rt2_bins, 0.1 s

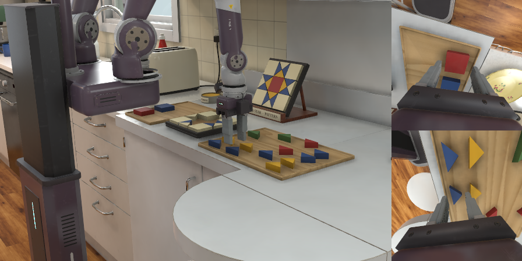R 306 -291 53, 0 0 -100, 100 4 0, 40. L 343 310 59, 1 0 -100, -5 100 0, 70. Base. Camera -617 -1460 499, 54 80 -27, 82 -57 -4

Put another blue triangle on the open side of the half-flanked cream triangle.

0 128 128 124 128 128 128 145 128 128 128 128 128 128 65 128 128 128
